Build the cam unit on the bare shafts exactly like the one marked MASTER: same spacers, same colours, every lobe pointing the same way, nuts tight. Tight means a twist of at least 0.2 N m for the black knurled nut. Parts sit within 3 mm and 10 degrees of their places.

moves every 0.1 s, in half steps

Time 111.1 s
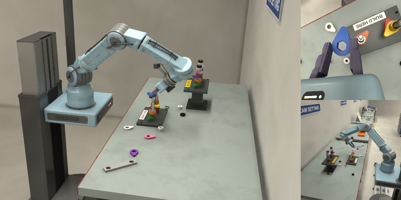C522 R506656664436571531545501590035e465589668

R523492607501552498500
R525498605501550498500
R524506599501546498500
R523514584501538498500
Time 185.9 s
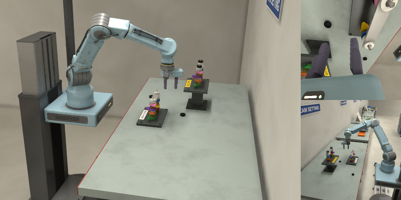C522 R524658678500600501401500487041e448579664

R559576531e574556490
R556580532498496499500e572556496
R550576530498494499500
R542572524
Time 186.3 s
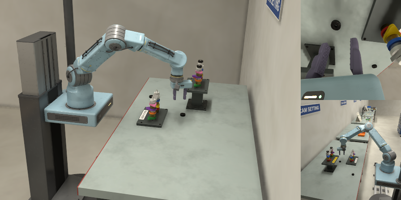C522 R536675685500600500401500483041e464592663

R531560515501496498500
R520544510
R511528506
R505512504
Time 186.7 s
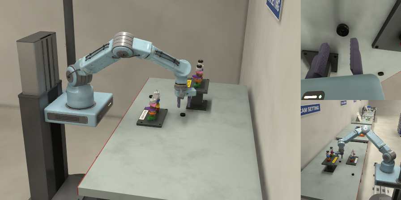C522 R541685687500600501402500481041e471599664

hold
hold
R498518499
R500536500
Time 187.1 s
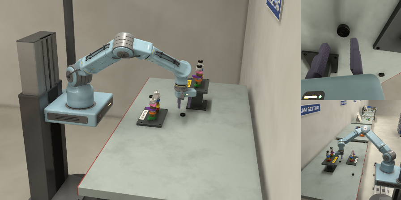C522 R541687687500600501402500481041e471600664

R500542500
R502538501
R502528501
R502518501e506516495
